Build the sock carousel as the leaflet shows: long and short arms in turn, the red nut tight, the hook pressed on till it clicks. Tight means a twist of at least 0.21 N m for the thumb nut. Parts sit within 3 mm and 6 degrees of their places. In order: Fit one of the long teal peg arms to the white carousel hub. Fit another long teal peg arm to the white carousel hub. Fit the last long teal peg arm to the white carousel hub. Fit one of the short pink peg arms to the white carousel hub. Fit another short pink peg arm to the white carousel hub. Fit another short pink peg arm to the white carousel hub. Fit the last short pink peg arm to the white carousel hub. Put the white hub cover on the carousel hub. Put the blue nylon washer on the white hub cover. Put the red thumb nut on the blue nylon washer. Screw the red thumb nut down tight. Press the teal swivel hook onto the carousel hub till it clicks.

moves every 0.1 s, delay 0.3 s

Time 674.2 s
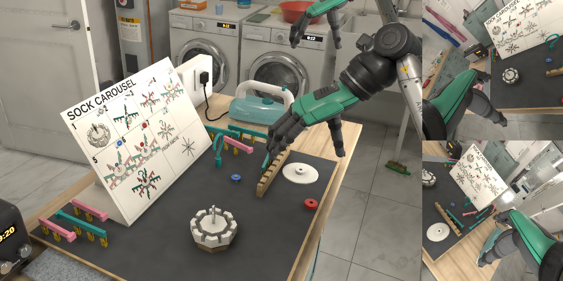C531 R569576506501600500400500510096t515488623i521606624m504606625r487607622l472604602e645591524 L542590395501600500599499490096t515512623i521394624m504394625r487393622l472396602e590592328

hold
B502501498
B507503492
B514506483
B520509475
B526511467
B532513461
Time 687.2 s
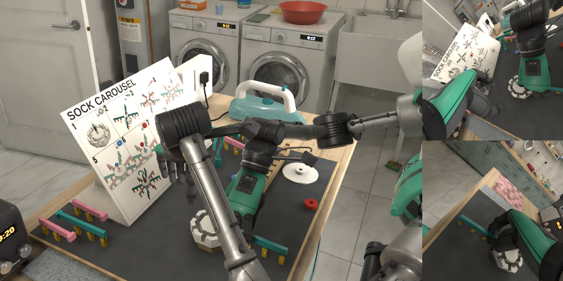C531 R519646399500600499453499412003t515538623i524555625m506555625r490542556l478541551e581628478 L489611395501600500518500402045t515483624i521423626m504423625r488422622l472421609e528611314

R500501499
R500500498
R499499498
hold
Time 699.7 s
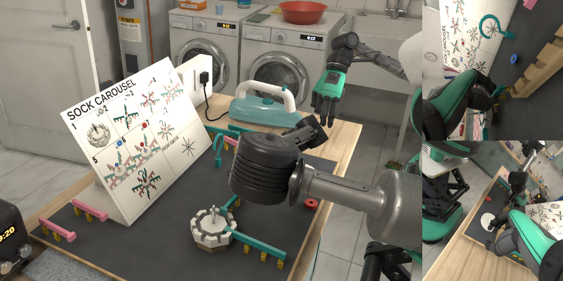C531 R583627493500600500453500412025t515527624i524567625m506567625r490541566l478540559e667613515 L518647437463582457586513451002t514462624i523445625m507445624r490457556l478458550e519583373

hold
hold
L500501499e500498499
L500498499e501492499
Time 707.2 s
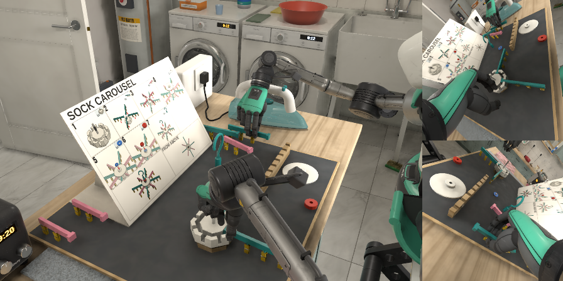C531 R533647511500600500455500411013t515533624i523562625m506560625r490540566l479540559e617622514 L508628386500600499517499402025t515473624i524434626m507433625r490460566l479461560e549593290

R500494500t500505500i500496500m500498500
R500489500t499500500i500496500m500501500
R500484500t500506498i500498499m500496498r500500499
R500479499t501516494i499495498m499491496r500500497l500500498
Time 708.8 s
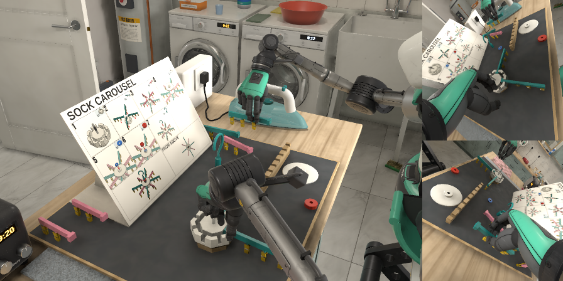C531 R533633511500600500455500411002t516539624i524556625m506555625r490541557l479541552e614616514 L508628386500600499517499402025t515473624i524434626m507433625r490460566l479461560e549593290

R496443492e486467502
R492445485500500501500e486463501
R485458471500499501500e484474495
R479473458500499502500e480486491
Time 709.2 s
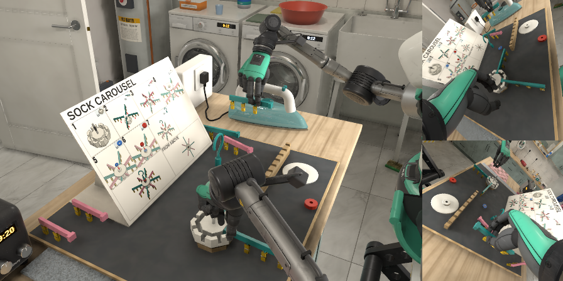C531 R532614510500600500455500411002t516539624i524556625m506555625r490542556l478542551e609606515 L508628386500600499517499402025t515473624i524434626m507433625r490460566l479461560e549593290

R475494450500499502500e480500489
R473509449500499502500e482508488
R473519449499499502500e483512487
R474523450499499503500
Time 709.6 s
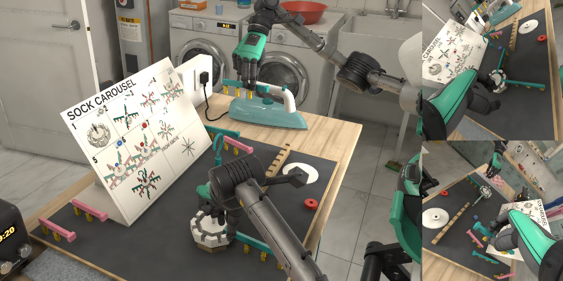C531 R524602494498600500456499410002t516539624i524556625m506555625r490542556l478542551e602599512 L508628386500600499517499402025t515473624i524434626m507433625r490460566l479461560e549593290

R475524450499499503500
R475525450500498503500
R474525451
R474525451500499502500
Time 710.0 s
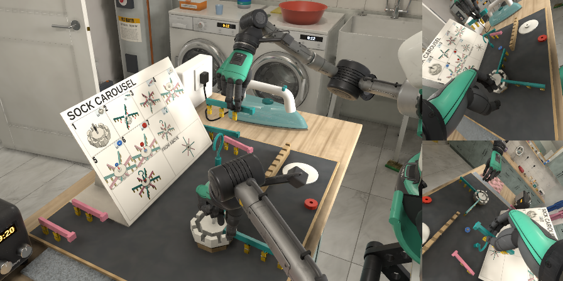C531 R513611473495600499457497410002t516539624i524556625m506555625r490542556l478542551e594604506 L508628386500600499517499402025t515473624i524434626m507433625r490460566l479461560e549592290

R475525450499500502500
R475524450e480506475
R474524451500500501500e479503472
R474524451e479502469
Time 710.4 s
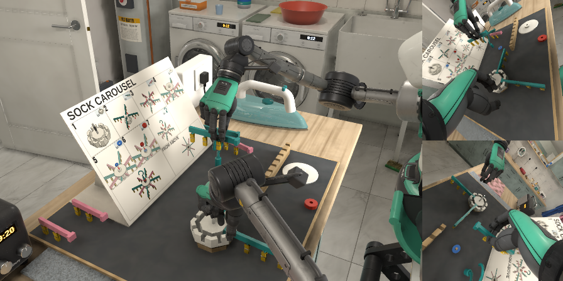C531 R503621452493600499459496409002t516539624i524556625m506555625r490542556l478542551e585608497 L508628386500600499517499402025t515473624i524434626m507433625r490460566l479461560e549592290

R475525452
R476525454
R479523461
R484519469e489494476
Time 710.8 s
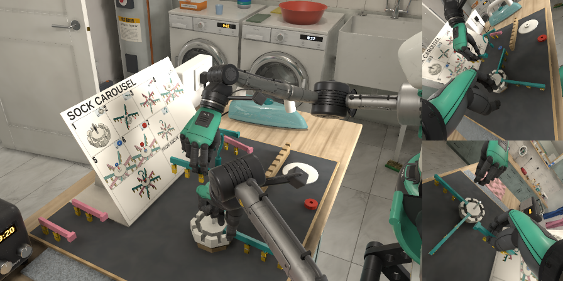C531 R492631431493600499459496409002t516539624i524556625m506555625r490542556l478542551e576609483 L508628386500600499517499402025t515473624i524434626m507433625r490460566l479461560e549593290

R490514481e494492488
R494510492e498495496
R498506498
hold
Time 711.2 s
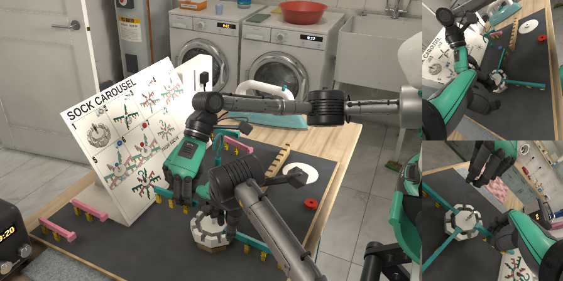C531 R485640417493600499459496409002t516539624i524556625m506555625r490542556l478542551e571607472 L507628386500600499517499402025t515473624i524434626m507433625r490460566l479461560e549593290

R500499500500500501500
hold
R500500501
R498501502502501499500
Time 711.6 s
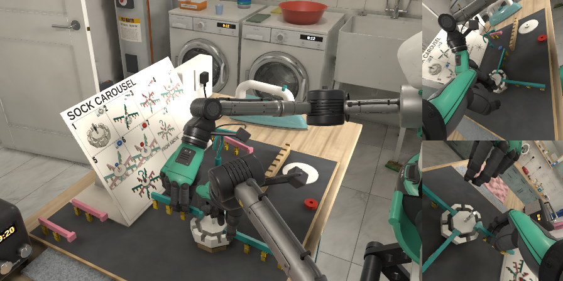C531 R485641416492600499459496409002t516539624i524556625m506555625r490542556l478542551e571607472 L508628386500600499517499402025t515473624i524434626m507433625r490460566l479461560e549593290

R497502503503502498500e497491495
R498503502503501499500
R499505502e500495501
R500507500e500498502
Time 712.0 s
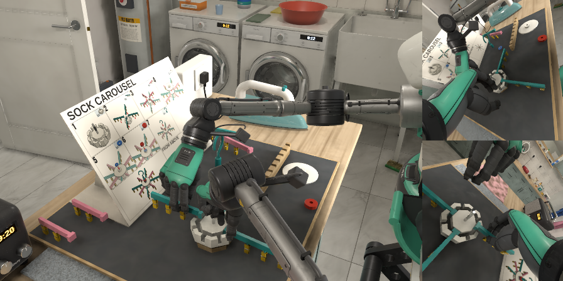C531 R484642417493600501458498409002t516539624i524556625m506555625r490542556l478542551e571605471 L508628386500600499517499402025t515473624i524434626m507433625r490460566l479461560e549593290

R500508501e500499502
R500508500e500500502
R500507500e500499501
R500505500e500498501
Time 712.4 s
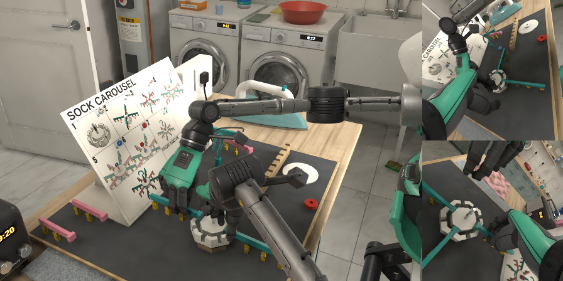C531 R484645418493600502458499409002t516539624i524557625m506555625r490542556l478542551e571604471 L508628386500600499517499402025t515473624i524434626m507433625r490460566l479461560e549592290

Re500497501
R501500501
Re500496502
R501499501500499500500
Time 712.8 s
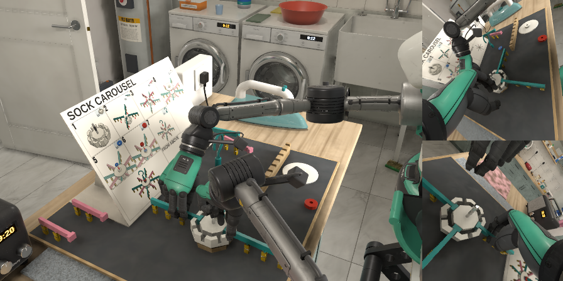C531 R484647417493600502458499409002t516539624i524557625m506555625r490542556l478542551e571603472 L508628386500600499517499402025t515473624i524434626m507433625r490460566l479461560e549592290

Re500494502
hold
R500499501
hold
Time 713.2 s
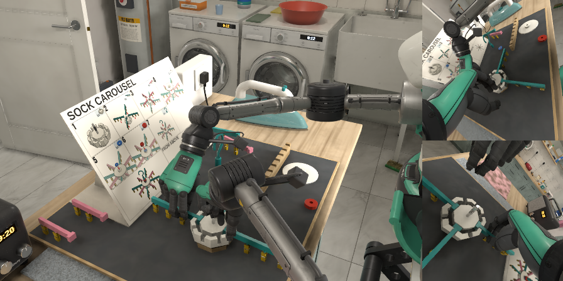C531 R484647418493600502459499409002t516539624i524557625m506555625r490542556l478542551e571602472 L508628386500600500517499402025t515473624i524434626m507433625r490460566l479461560e549592290

hold
R501499500501500502500t502518493i498491497m499490495r500501500
R501500500502500503500t501506498i499497499m500496498e502496506
Rt500499500i500501500m500501500r500499500
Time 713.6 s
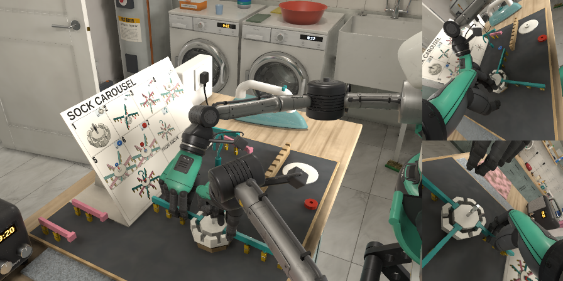C531 R484647418493600502459499409002t516539624i524557625m506555625r490542556l478542551e571601473 L508628386500600499517499402025t515473624i524434626m507433625r490460566l479461560e549593290

R501499500t500499500i500501500r500499500
R500497500t500499500i500502500m500502500
R500494500t500498500i500502500m500502500e500494501
R500490500t500494500i500505500m500507500r500500501l500499501e500491501
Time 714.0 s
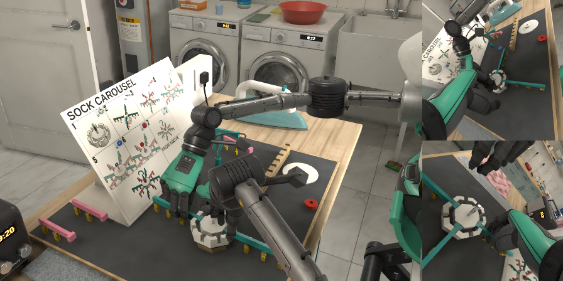C531 R484647418491599504459500409006t516537624i524559625m506557626r490542556l478542551e571600474 L508628386500600499517499402025t515473624i524434626m507433625r490460566l479461560e549592290

R500487500t499491500i500508500m500509500r500498503l500500503
R501483501i500506500r500499505l500499504
R503479504i500502500l501497504
R509474519r500500503l501498504
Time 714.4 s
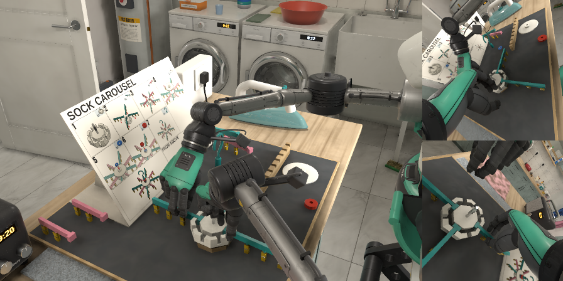C531 R484643418491599504459500409018t516531624i524564625m506563626r490541558l478541552e571598475 L508628386500600499517499402025t515473624i524434626m507433625r490460566l479461560e549593290

R516471536499500499500r500500502l501499504
R522474550r500500502e521491541
R526481555499500498500r500500502e525497541
R527486557499500498500i500501500r500500502
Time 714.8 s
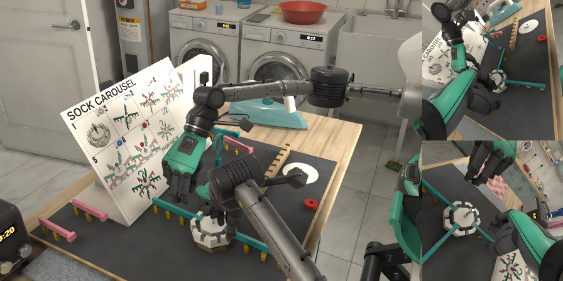C531 R486635423491599504459500409024t515527624i524566625m506567626r490540562l479539557e572595478 L507628386500600500517500402025t515473624i524434626m507433625r490460566l479461560e549593290

R526488557499500498500r500500502
R526489558
R526489558499500497500r500500501e527498527
R527489558e529496525
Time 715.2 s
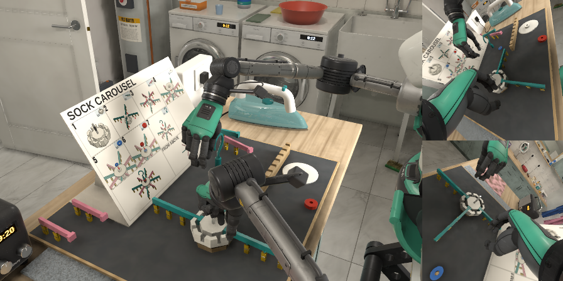C531 R498626448492600503458499409025t515527624i524567625m506567626r490540565l479539559e585594499 L508628386500600500517500402025t515473624i524434626m507433625r490460566l479461560e549592290

R527489558
R527489558500499498500
R527489558499500497500
R526489558499500497500
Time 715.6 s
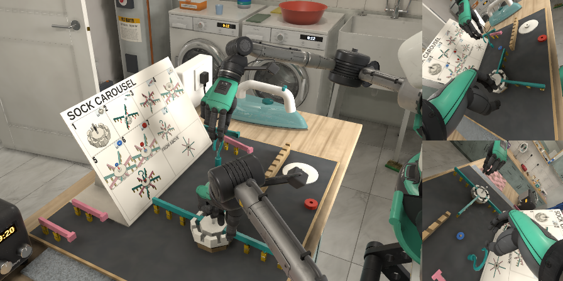C531 R507622469494600502458499409025t515527624i524567625m506567626r490540566l479539559e594593507 L508628386500600500517499402025t515473624i524434626m507433625r490460566l479461560e549592290

R526489558e519494510
R527489558500500498500e517489509
R527489558500500498500e515489506
R526489557500500498500e509491503
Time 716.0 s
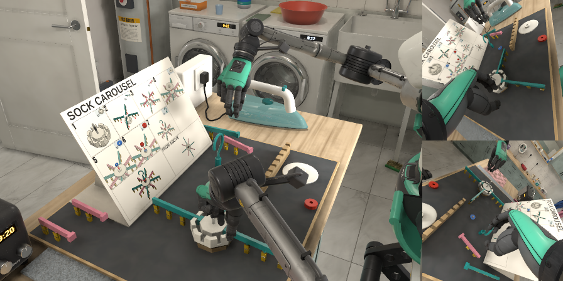C531 R519617496497600500459499409025t515527624i524567625m506567626r490540566l479539559e606592515 L508628386500600500517500402025t515473624i524434626m507433625r490460566l479461560e549592290

R524489551499500498500e503490501
R516494532
R506498512
hold
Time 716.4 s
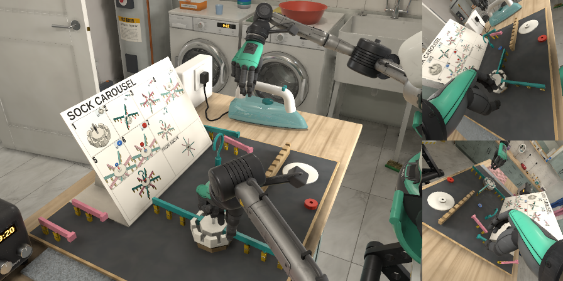C531 R528613517498600500459499409025t515527624i524567625m506567626r490540566l479539559e611589517 L508628386500600500517500402025t515473624i524434626m507433625r490460566l479461560e549592290

hold
hold
hold
R507497515
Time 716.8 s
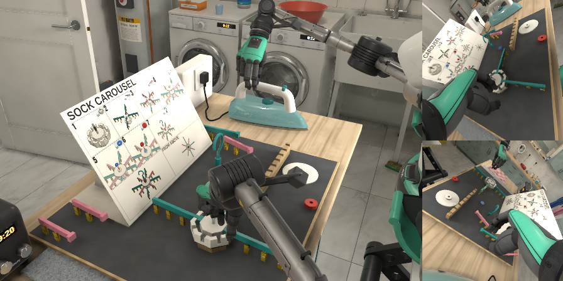C531 R531612523499600499458499409025t515527624i524567625m506567626r490540566l479539559e611588517 L508628386500600499517499402025t515473624i524434626m507433625r490460566l479461560e549593290

R513494528500500499500
R513494529
R509496519 L500499501
R505498509 L501494507500501501500
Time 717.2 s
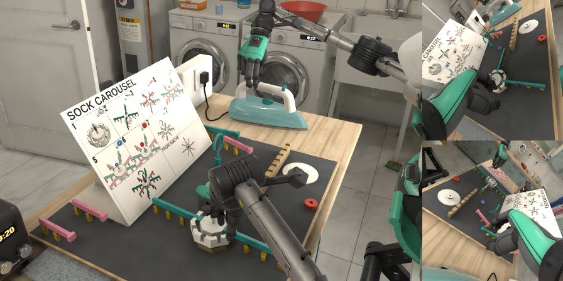C531 R534611528500600499458499409025t515527624i524567625m506567626r490540566l479539559e610586517 L508628386500600499517499402025t515473624i524434626m507433625r490460566l479461560e549593290

L502489516500502502500
L505490535500504504500
L507496553499507506500e466476531
R499500501 L509502563499508507500e462472541
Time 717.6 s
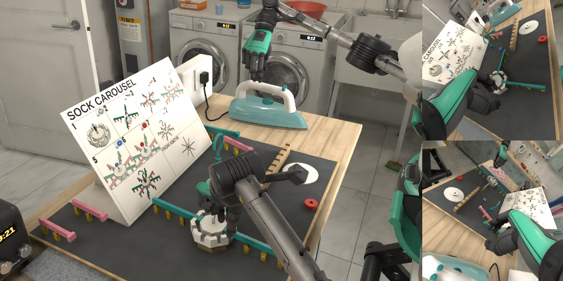C531 R536610533500600499459499409025t515527624i524567625m506567626r490540566l479539559e609585516 L508626389499600499516500401025t515473624i524434626m507433625r490460566l479461560e547591292

L509504565500508508500e464472547
L509507564500508508500
L509505565501508508500
L509506564501508508500
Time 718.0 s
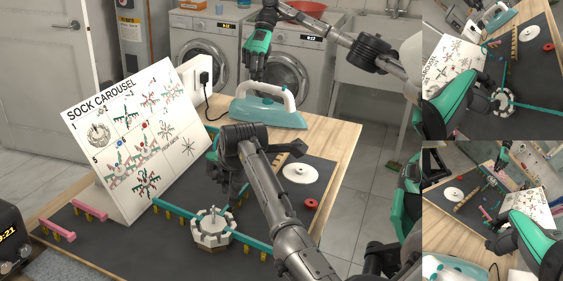C531 R536610534500600499458500409025t515527624i524567625m506567626r490540566l479539559e609585516 L510626413490599498506499400025t515473624i524434626m507433625r490460566l479461560e532581307

L509507564501508508500e481487561
L509507564501508508500e487488563
L509506565502508509500e492492563
L509507564502508508500e496499562
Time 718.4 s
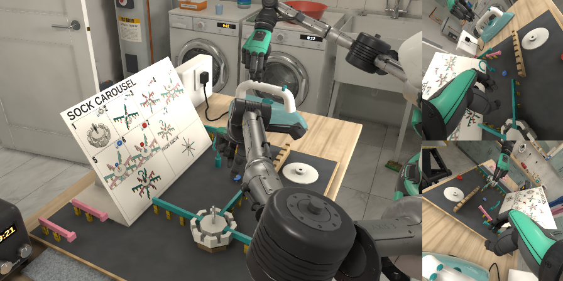C531 R536610534500600500459500409025t515527624i524567625m506567626r490540566l479539559e609585516 L513629440479598500494499400025t515473624i524434626m507433625r490460566l479461560e521574332

L508506564503509508500e501500559
L508507564503509508500e505503560
L507506564503508509500e510508558
L506507563503508508500e513514558
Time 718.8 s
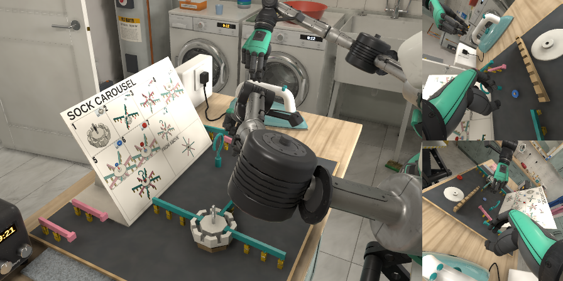C531 R536610534500600499458500409025t515527624i524567625m506567626r490540566l479539559e609585516 L516631467469595505482499402025t515473624i524434626m507433625r490460566l479461560e519572358

L502505563503508508500e518516556
L495507562503508508500e522522554
L486504559504508508500e524532550
L475504544504507507500e521538538
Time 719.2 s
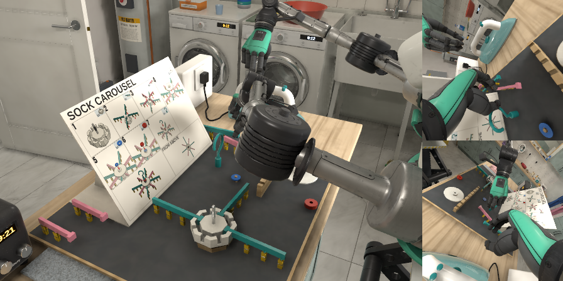C531 R536610534500600499458500409025t515527624i524567625m506567626r490540566l479539559e609585516 L518634494460591511471499404025t515473624i524434626m507433625r490460566l479461560e524577383

L468505527503506506500e518533527
L472508513502504505500
L483511506
L492507502
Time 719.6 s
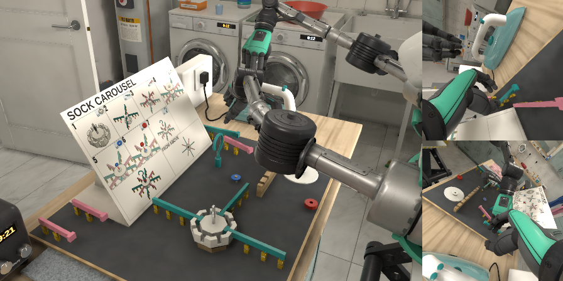C531 R536610534500600499458500409025t515527624i524567625m506567626r490540566l479539559e609585516 L511635512455587518462500407025t515473624i524434626m507433625r490460566l479461560e532587398

hold
hold
hold
L501504500
